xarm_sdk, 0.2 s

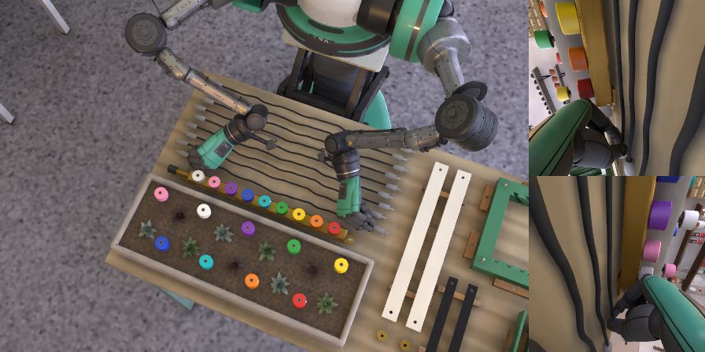R 459 -230 11, 4 -81 -58, 100 4 1, 0, tips 15 41 125, 15 59 127, 6 44 74, -10 40 66, -21 39 59. L 463 260 12, 14 81 -57, -98 17 -1, 0, tips 15 -39 125, 16 -55 126, 6 -44 68, -10 -41 60, -22 -40 54. Base. Camera 903 270 1413, -31 -20 -93, -40 92 -7
right.set_servo_cartesian([459.3, -229.8, 11.5, 178.8, 54.7, 91.5])
right.set_gripper_position(0)
right.move_thumb(14.7, 41.3, 125.1)
right.move_index(15.4, 59.1, 126.9)
right.move_middle(6.5, 43.7, 73.9)
right.move_ring(-9.6, 40.3, 66.4)
right.move_little(-21.2, 38.6, 59.0)
left.set_servo_cartesian([463.5, 260.0, 11.7, -179.5, 55.1, -99.5])
left.set_gripper_position(0)
left.move_thumb(15.3, -38.7, 125.2)
left.move_index(16.3, -54.6, 126.5)
left.move_middle(6.4, -43.7, 67.6)
left.move_ring(-10.3, -41.4, 59.7)
left.move_little(-21.9, -40.5, 54.4)
base.move(0.0, 0.0, 0.0)

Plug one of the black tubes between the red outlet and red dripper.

right.set_servo_cartesian([458.5, -231.3, 7.7, 179.8, 54.6, 92.2])
right.move_thumb(14.8, 46.5, 124.6)
right.move_index(16.9, 48.6, 124.5)
right.move_middle(6.3, 43.8, 73.7)
right.move_ring(-9.7, 40.3, 66.5)
right.move_little(-20.4, 38.5, 58.4)
left.set_servo_cartesian([463.8, 260.6, 9.3, -179.9, 55.0, -99.8])
left.move_thumb(16.1, -50.3, 121.9)
left.move_index(18.2, -42.9, 123.1)
left.move_middle(6.4, -43.7, 67.0)
left.move_ring(-10.5, -41.5, 59.5)
left.move_little(-21.4, -40.5, 54.6)
base.move(-0.1, 0.0, 0.0)
